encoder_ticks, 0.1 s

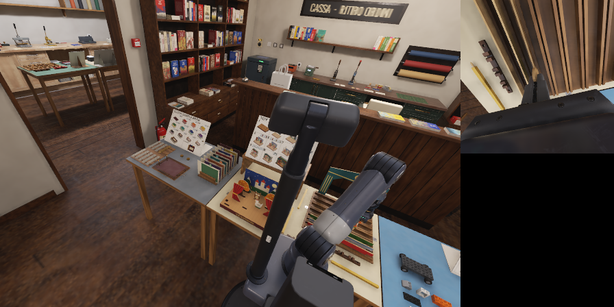R joints 27 46 87 0 46 -115, 476 -212 108, 0 0 -100, 100 -3 0, 4. Torso joints 582. Base. Camera -453 137 972, 73 35 -58, 49 -87 9
2356,2574,3041,2047,2574,740,4,582,0,0,2048

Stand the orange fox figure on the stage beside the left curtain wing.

2306,2518,3139,2050,2536,787,0,582,0,0,2048
